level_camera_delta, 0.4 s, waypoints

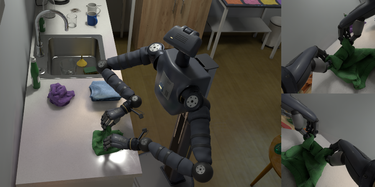R -38 1370 1222, -45 84 -31, -68 -55 -48, 0, tips 21 49 121, 23 65 127, 5 52 123, -13 51 122, -27 54 110. L -17 1370 1106, -53 83 14, 81 55 -21, 0, tips 21 -50 120, 21 -65 126, 4 -57 124, -13 -54 122, -28 -56 109. Base. Camera 1434, 7 66 74, 99 -11 0

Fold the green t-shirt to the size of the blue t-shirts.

R494505500499500502500t501531479i497468486m500492496r500500500l500500500 L494505500500500502500t501472481i498530487m501509496r500500500l500500500 B500500500
